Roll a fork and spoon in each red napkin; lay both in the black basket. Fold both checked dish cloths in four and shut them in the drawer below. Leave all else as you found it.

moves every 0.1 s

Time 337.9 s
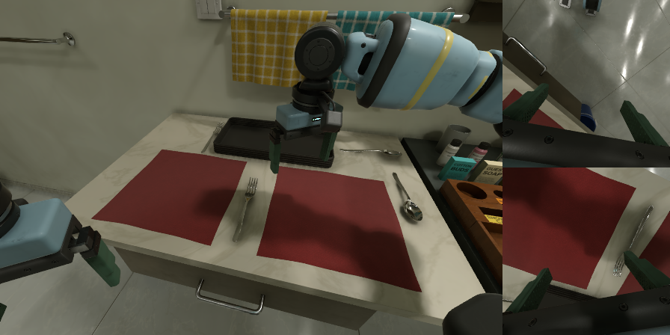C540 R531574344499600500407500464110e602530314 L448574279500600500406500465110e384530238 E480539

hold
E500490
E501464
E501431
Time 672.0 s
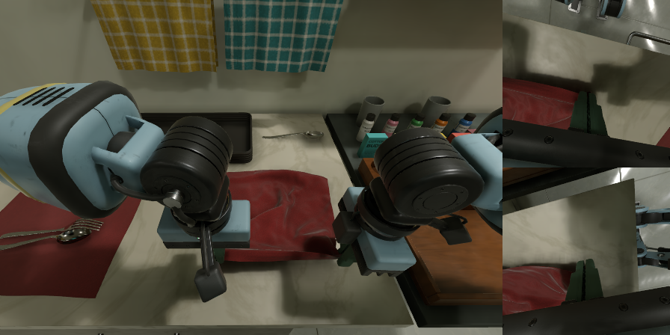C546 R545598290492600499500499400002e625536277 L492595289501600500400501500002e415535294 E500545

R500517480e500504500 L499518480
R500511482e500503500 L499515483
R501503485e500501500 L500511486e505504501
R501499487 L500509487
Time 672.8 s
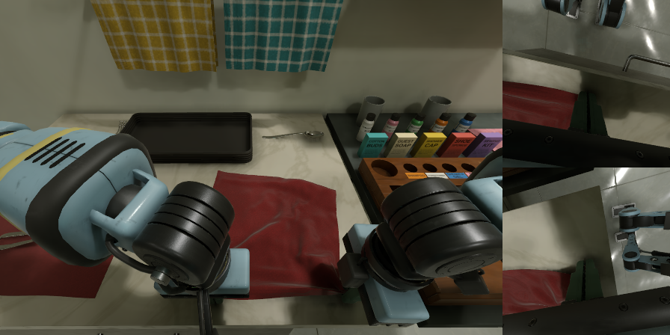C546 R545603279492600499500499400002e626537277 L492604278501600500400501500002e417539295 E500545

hold
R501500500500500500528 L500500500500500501534
hold
hold
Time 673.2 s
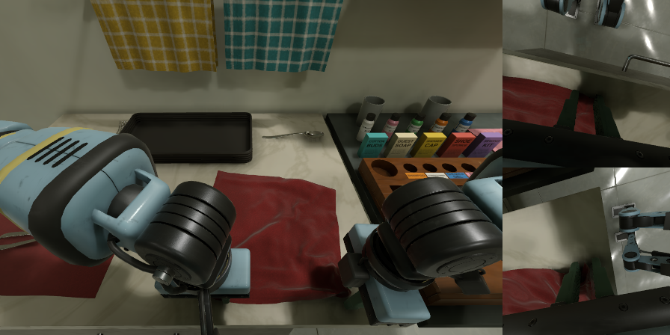C546 R545603279492600499500499400026e626537277 L492604278500600500400500500031e417539295 E500545

hold
hold
hold
R502497500 L500497500
R507492500 L500491500
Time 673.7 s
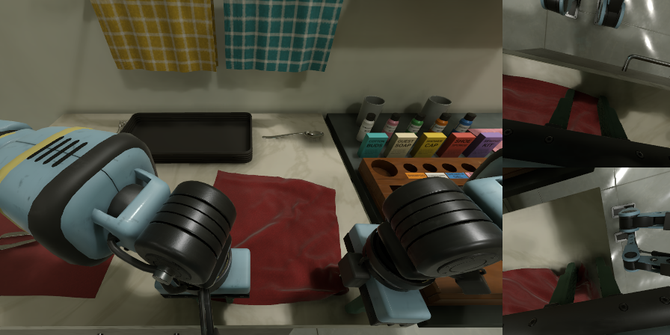C546 R545602278492600499500499400030e626537276 L492603278500600500400500500036e417539295 E500545

R511488500 L500487500
R513487499 L500485500
R512487503500500499500 L491485502
R512485510500500498500 L477485507
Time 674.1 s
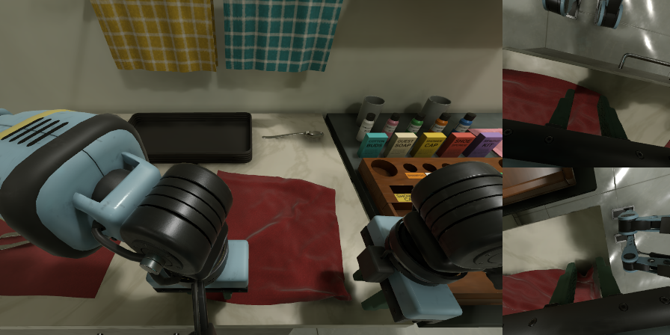C546 R550597279493600499500499400030e631535271 L490597279500600500400500500036e415535294 E500545

R512483514500500498500 L466485510
R512483516500500498500 L462484511
R512483516500500497500e501497497 L462484511e459492475
R513484515500500497500e502490495 L463484511500500500500e461491472
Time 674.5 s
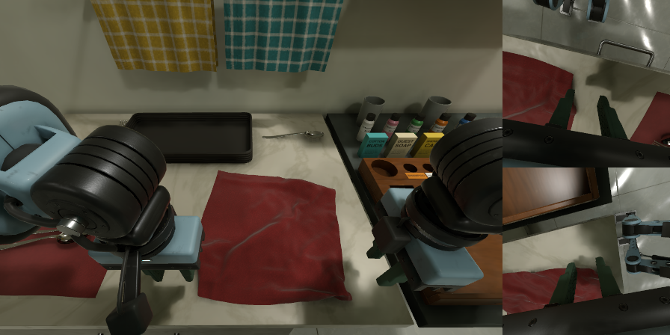C546 R556590286496600499500499400030e634533268 L475590283500600500400500500036e398533285 E500545

R513484515500500497500 L463484511
R512483515 L463484510
R512483516500500498500 L463483511
R512483516500500497500 L464485511
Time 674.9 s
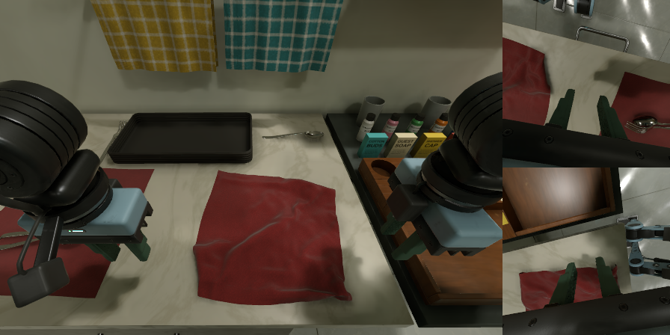C546 R561582292499600499500499400030e635529266 L458583288501600500400501500036e383532272 E500545

R509487512 L472488508
R504494505 L486494504
hold
hold
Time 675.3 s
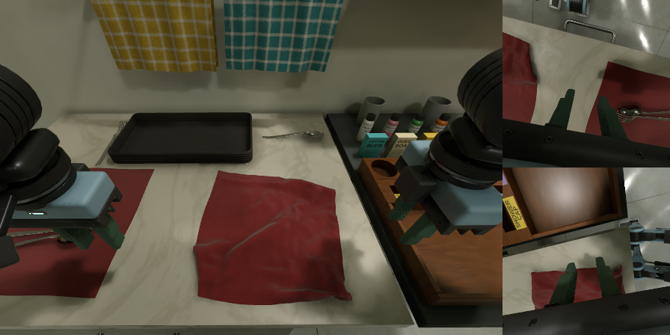C546 R564579295501600499500499400030e634528266 L451580290500600500400500500036e378532266 E500545

hold
R500500500 B501502500
B504507500
B507514501
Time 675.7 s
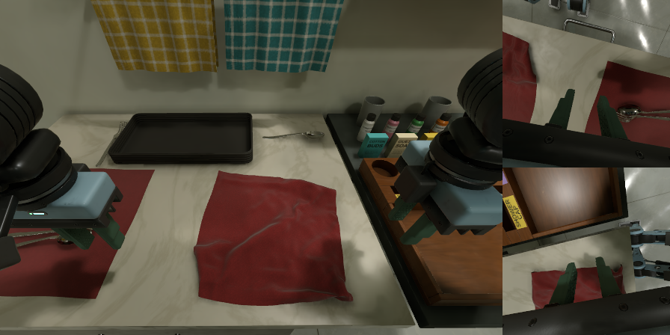C546 R564579296501600500500500400030e634528266 L451580290500600501400500500036e377532267 E500545

B511521502
B514526502
B516530502
B518533502
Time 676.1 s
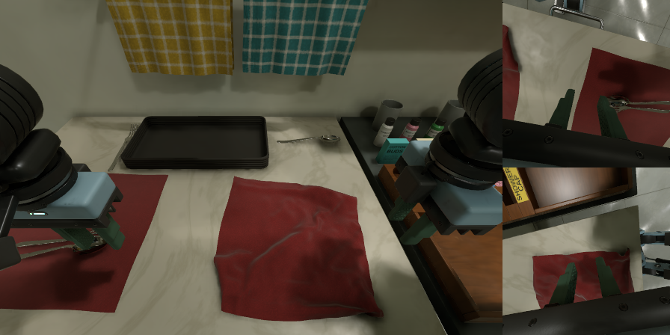C546 R564579295501600500500500400030e634528266 L451580290500600501400500500036e378532267 E500545

B518533502
B517531502
B514528502
B512524501
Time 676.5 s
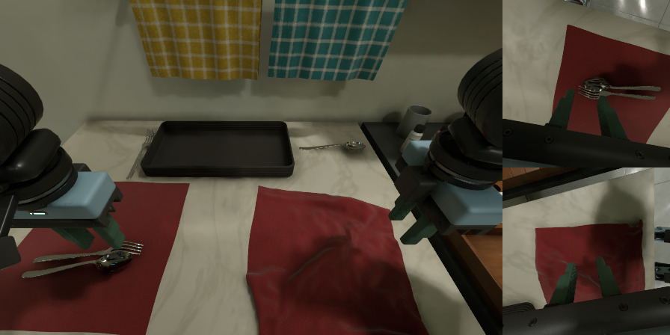C546 R564579295501600499500499400030e635528265 L451580290500600500400500500036e378532266 E500545

B509517501
B506510501
hold
hold
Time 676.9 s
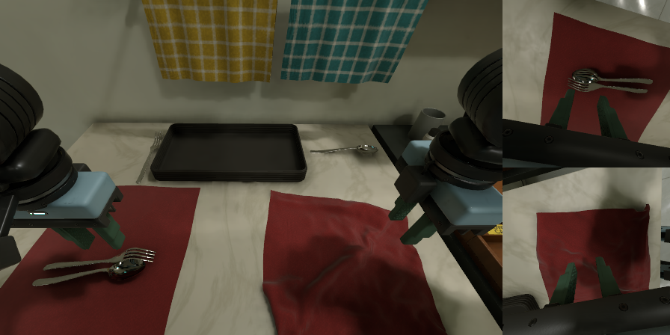C546 R564579295501600499500499400030e635528265 L451580290500600500400500500036e378532266 E500545

hold
hold
hold
R501501507501500500500 L498500505500492500500
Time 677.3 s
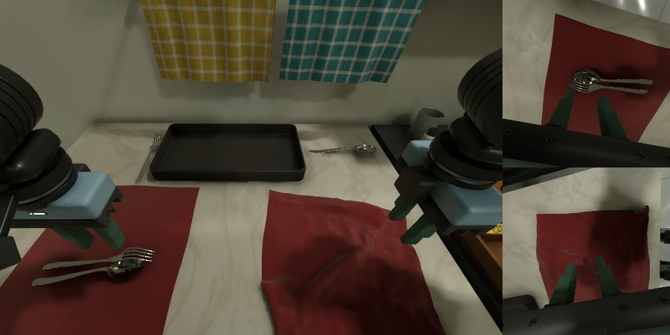C546 R564579295501600499500499400030e635528265 L451580290500600500400500500036e378532266 E500545

R503501513 L497500510501484499500
R503501516501500500500 L497501512501482499500
R503501516502500500500 L496501513500481499500
R503501516502500500500 L496500513500481499500
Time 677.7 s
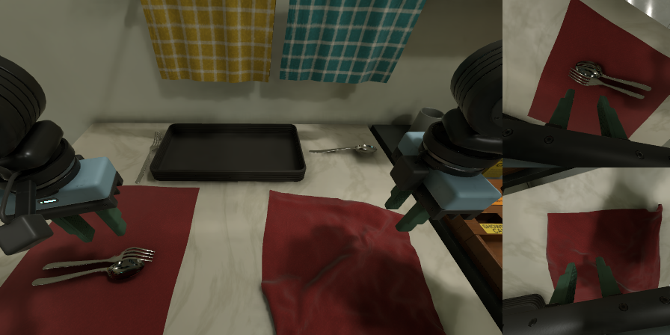C546 R565579302501600502500502400030e634529266 L450580295501600501403501474036e378533266 E500545

R503501516502500500500 L496500512501481500497
R502501515502500500500 L497500512501482500497
R503501515502500500500 L497500512501482499500e500496499
R503501516502500500500 L497501512501482499500
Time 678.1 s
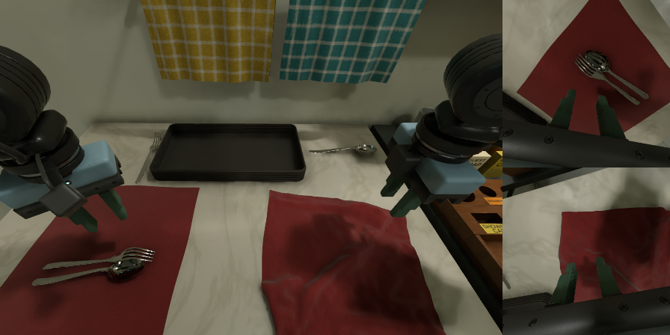C546 R566580309501600504500504400030e633529268 L448580300501600502415502448033e378533266 E500545

R503502516502500500500 L496500513501482499500
R503502516502500500500 L496501512501482499500
R502501515502500501500 L496501512501481500500
R502501515e497499503 L497500512500481500500
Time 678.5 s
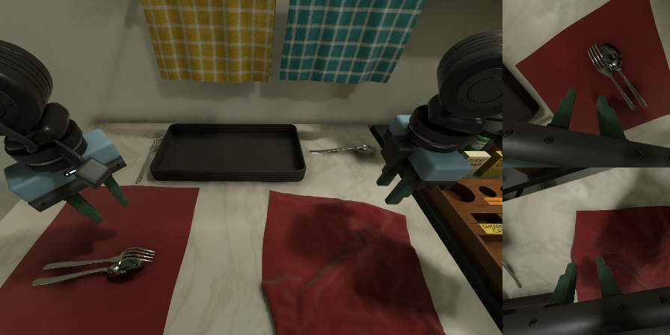C546 R567580316500600507499507400030e632530269 L446581306501600504433504426033e378533267 E500545

R503501516502500500500e497498503 L497500513500481499500
R503501516e497498503 L496500512501482499500
R503501516502500500500 L496500512501482499500
R503501516502500500500 L497500512501482500500
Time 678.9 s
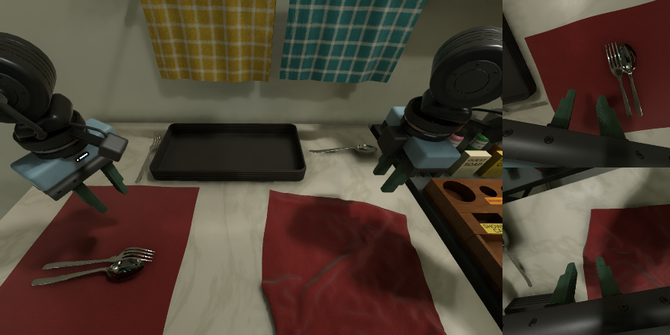C546 R569580323500600509499509400030e631529271 L445580311501600505456505410033e379533268 E500545

R503501515502500500500 L497500512501482500500
R503501515502500500500 L496501512501482499500e501498501
R503501516502500500500 L496501512501482499497e502495501
R503501516502500500500 L496500512501481499500e502498502
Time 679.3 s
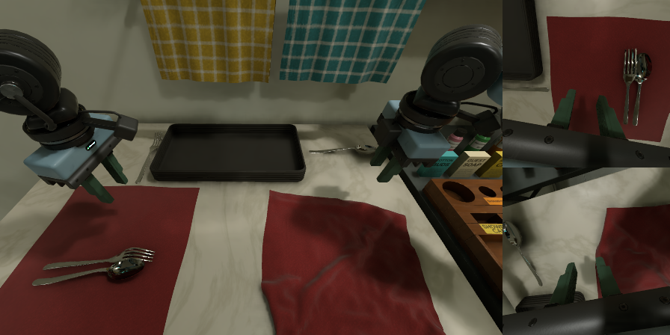C546 R570581330500599512500512401030e629530273 L443581316501600506483506402030e380532269 E500545

R503502515502500500500 L496500513501481499500e503499503
R502502516 L497502516501482499500e504501505
R502505515501500500500 L498504517501482498500e505502506
R502505515502500500500 L498504518501482497500
